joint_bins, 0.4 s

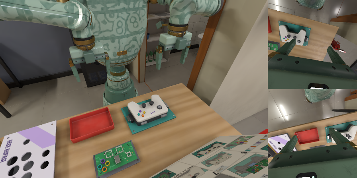R joints 104 49 -107 128 -120 93 -130, 364 -192 1008, 0 0 -100, 0 100 0, 110. L joints 85 32 -80 106 123 -119 113, 444 120 1032, 0 0 -100, 0 100 0, 110. Torso joints 375. Base. Camera 831 -206 1302, -71 29 -65, 39 92 -2

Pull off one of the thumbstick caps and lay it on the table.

128 128 128 128 128 128 128 255 128 128 128 128 128 128 128 255 128 164 126 128
